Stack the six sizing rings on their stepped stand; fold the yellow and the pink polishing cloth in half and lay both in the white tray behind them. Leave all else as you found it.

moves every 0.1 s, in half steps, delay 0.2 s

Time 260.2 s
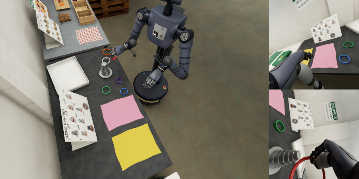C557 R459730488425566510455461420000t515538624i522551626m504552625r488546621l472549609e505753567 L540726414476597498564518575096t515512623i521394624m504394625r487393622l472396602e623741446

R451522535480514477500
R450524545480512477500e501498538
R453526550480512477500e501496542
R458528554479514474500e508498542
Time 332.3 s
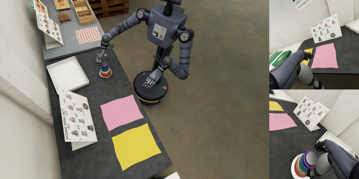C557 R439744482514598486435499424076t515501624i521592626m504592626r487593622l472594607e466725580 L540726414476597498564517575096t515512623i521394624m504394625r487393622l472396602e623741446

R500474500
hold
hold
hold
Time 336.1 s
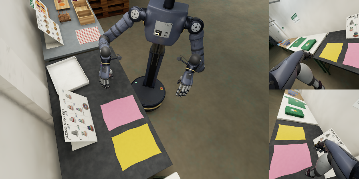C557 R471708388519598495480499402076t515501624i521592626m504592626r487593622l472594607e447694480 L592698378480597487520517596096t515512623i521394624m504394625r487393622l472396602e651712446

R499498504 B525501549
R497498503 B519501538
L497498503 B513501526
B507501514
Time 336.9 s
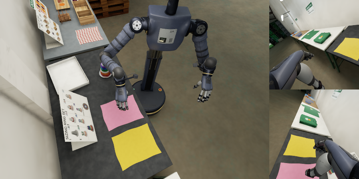C557 R496708357519598499500499400076t515501624i521592626m504592626r487593622l472594607e453694447 L617697370483597483501517598096t515512623i521394624m504394625r487393622l472396602e660712448

R498508485 L498506485 B548499467
R497506491 B556498461
R494502498501502498500 B562498458
B564498458
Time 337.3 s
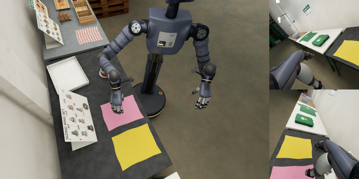C557 R487708348519598497493499400076t515501624i521592626m504592626r487593622l472594607e449694440 L608697354481597484507518598096t515512623i521394624m504394625r487393622l472396602e656712428

L497500501 B565497457
B563497457
B558498462
B550498469
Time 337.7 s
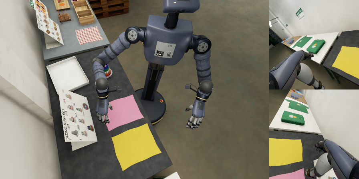C557 R466708332519598495480499402076t515501624i521592626m504592626r487593622l472594607e441694429 L588697322480597486519518597096t515512623i521394624m504394625r487393622l472396602e645712390

R503496505 B541499474
L503494509 B530499481
R506494506 L506496508 B517499490
hold
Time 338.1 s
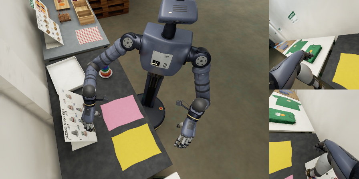C557 R449709320519598493470499404076t515501624i521592626m504592626r487593622l472594607e434694420 L569698298479597489528517594096t515512623i521394624m504394625r487393622l472396602e633712361

R505496506
hold
hold
hold
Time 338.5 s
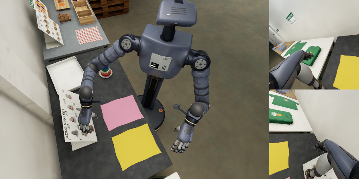C557 R446708318519598493469499405076t515501624i521592626m504592626r487593622l472594607e432694418 L566698295478597489530517594096t515512623i521394624m504394625r487393622l472396602e630712356

hold
hold
hold
R522520505501508503500t500496500i500504500m500504500r500504500l500503499 L488524498499510497500
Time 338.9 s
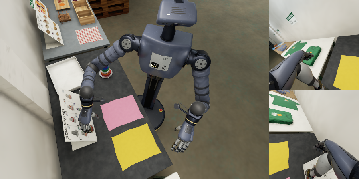C557 R446708318519598493469499405076t515501624i521592626m504592626r487593622l472594607e433694418 L566698295478597489530517594096t515512623i521394624m504394625r487393622l472396602e630712356

R542546505503516503500t500488499i500511500m500512500r500510500l500509496 L471554491500520494500
R560566504505520504500t500487499m500513500r500514499l500510495 L460576486500528492500
R566570504506522506500 L457582483500532492500
R569574507506524506500i500504499 L457586484499534491500
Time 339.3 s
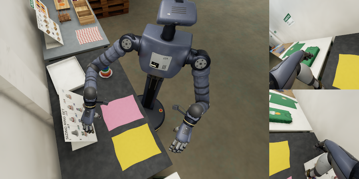C557 R451713319517598493464500407085t515497625i521597626m504597626r487597622l472597606e435697418 L563703294480597490537517591096t515512623i521394624m504394625r487393622l472396602e631713358

R569572507505526506500r500501500 L454586486499534491500
R569572507505524506500 L454586488499534491500
R567574506506524506500 L454584486499532491500
R567574506506524506500 L455586484499532491500
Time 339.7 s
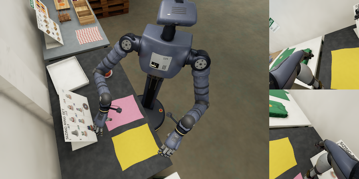C557 R465728320512599494448501415096t515488623i521606624m504606626r487607621l472604602e445706416 L554721291485599495559513580096t515512623i521394624m504394625r487393622l472396602e630714358

R569574507507524504500 L453586483499534491500
R569572507507524504500 L452586485499534491500
R567574506506524506500 L452584485499534491500
R567572506505524506500e568524483 L450584485499534491500
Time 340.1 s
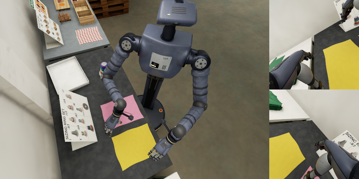C557 R481746322507600497431503427096t515488623i521606624m504606626r487607621l472604602e462717412 L543742287492600497580508560096t515512623i521394624m504394625r487393622l472396602e623713354

R569572507505524506500e569520482 L450586485499532491500
R569572507506524506500 L447584483499532491500
R567568506505522506500 L447578483498530493500
R555552506503516503500 L454558486499524496500
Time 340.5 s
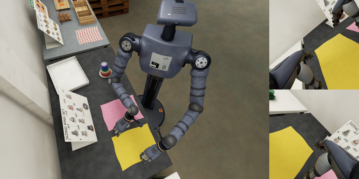C557 R493759323503600500421503439096t515488623i521606624m504606626r487607621l472604602e473721410 L534758285498600498591502542096t515512623i521394624m504394625r487393622l472396602e614711349

R538534506504510501500 L465536491499514496500
R520516502502504501500 L477516493499506497500
R510508501 L488506498
hold
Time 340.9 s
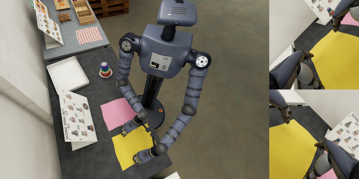C557 R505771324501600503414502450096t515488623i521606624m504606626r487607621l472604602e486723407 L525771281502600498597498525096t515512623i521394624m504394625r487393622l472396602e600707344

L500500500
hold
hold
hold
